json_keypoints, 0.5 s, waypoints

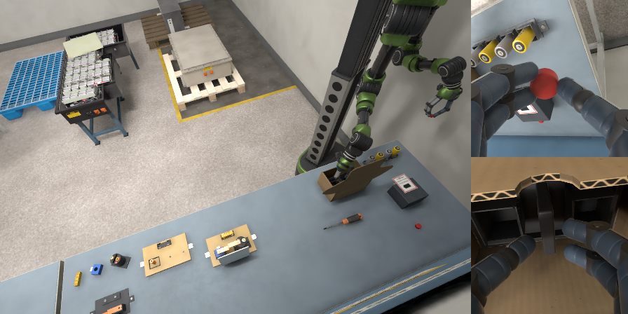R 223 -553 77, 27 -4 -96, 43 90 8, 22, tips 0 -20 145, 12 19 147, -12 19 147. L 371 -44 258, 1 -37 -93, 82 53 -20, 15, tips 0 14 145, 12 -17 147, -12 -18 147. Base. Camera 304 -1338 1196, -45 37 -82, 72 69 -7
{"right": {"points": [191.5, -547.9, 192.3, 214.5, -571.9, 75.1, 232.4, -533.9, 78.4], "thumb": [0.0, -20.1, 145.4], "index": [11.5, 18.9, 147.0], "middle": [-11.5, 19.4, 146.8]}, "left": {"points": [369.8, -0.3, 369.2, 385.1, -35.0, 254.0, 356.6, -53.5, 261.0], "thumb": [0.0, 14.2, 145.4], "index": [11.5, -17.4, 147.0], "middle": [-11.5, -17.7, 146.7]}, "base": [0.0, 0.0, 0.000]}

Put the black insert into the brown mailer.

{"right": {"points": [208.7, -527.9, 303.8, 229.2, -553.8, 185.3, 247.0, -503.0, 189.6], "thumb": [0.0, -26.1, 145.4], "index": [11.5, 24.9, 147.0], "middle": [-11.5, 25.5, 146.8]}, "left": {"points": [369.7, -0.2, 369.3, 379.0, -38.7, 255.6, 362.5, -49.4, 259.6], "thumb": [0.0, 5.8, 142.3], "index": [11.5, -8.3, 144.1], "middle": [-11.5, -10.2, 144.3]}}
